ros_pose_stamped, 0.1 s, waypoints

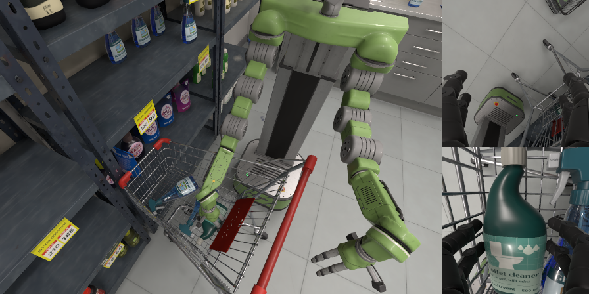R 645 -159 536, 4 9 -99, -7 -99 -9, 89, tips 18 -53 146, 18 52 147, -18 51 147, -18 -51 147. L 682 308 871, 0 0 -100, 59 -81 0, 126, tips 18 74 147, 18 -74 147, -18 -74 147, -18 74 147. Camera 977 15 1622, -56 -24 -79, -43 90 3
right_pose: {position: {x: 0.6450, y: -0.1593, z: 0.5358}, orientation: {x: -0.998, y: 0.038, z: -0.020, w: 0.046}}
right_gripper: {position: 0.0891}
right_thumb: {thumb_x: 0.0184, thumb_y: -0.0527, thumb_z: 0.1464}
right_index: {index_x: 0.0184, index_y: 0.0524, index_z: 0.1468}
right_middle: {middle_x: -0.0184, middle_y: 0.0508, middle_z: 0.1468}
right_ring: {ring_x: -0.0184, ring_y: -0.0507, ring_z: 0.1471}
left_pose: {position: {x: 0.6822, y: 0.3077, z: 0.8706}, orientation: {x: 0.951, y: 0.309, z: 0.000, w: 0.002}}
left_gripper: {position: 0.1261}
left_thumb: {thumb_x: 0.0184, thumb_y: 0.0740, thumb_z: 0.1466}
left_index: {index_x: 0.0184, index_y: -0.0741, index_z: 0.1465}
left_middle: {middle_x: -0.0184, middle_y: -0.0741, middle_z: 0.1465}
left_ring: {ring_x: -0.0184, ring_y: 0.0741, ring_z: 0.1465}

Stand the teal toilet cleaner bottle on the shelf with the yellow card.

right_pose: {position: {x: 0.6445, y: -0.1589, z: 0.5338}, orientation: {x: -0.998, y: 0.039, z: -0.022, w: 0.044}}
right_gripper: {position: 0.0892}
right_thumb: {thumb_x: 0.0184, thumb_y: -0.0529, thumb_z: 0.1463}
right_index: {index_x: 0.0184, index_y: 0.0525, index_z: 0.1461}
right_middle: {middle_x: -0.0184, middle_y: 0.0543, middle_z: 0.1460}
right_ring: {ring_x: -0.0184, ring_y: -0.0537, ring_z: 0.1461}
left_pose: {position: {x: 0.6826, y: 0.3077, z: 0.8703}, orientation: {x: 0.953, y: 0.303, z: 0.000, w: 0.001}}
